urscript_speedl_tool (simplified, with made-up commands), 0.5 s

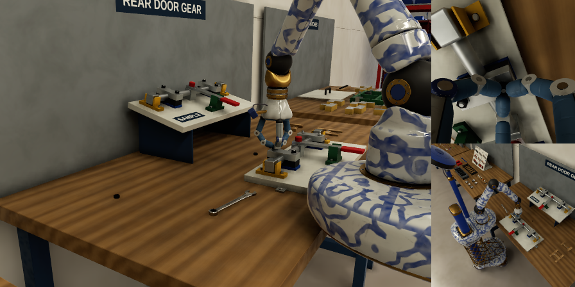R 176 304 1059, 0 100 1, -8 -1 100, 8, tips 0 -11 132, 11 7 132, -10 6 133. Base. Camera 376, 0 26 96, 100 0 0

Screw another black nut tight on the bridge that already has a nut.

speedl(in_tool([0.001, 0.001, 0.000, 0.00, 0.00, 2.08]), a=5)
rq_move(255)
set_thumb([0.000, 0.003, -0.002])
set_index([-0.002, -0.005, 0.000])
set_middle([0.004, -0.002, -0.004])
set_base([0.000, 0.000, 0.000])
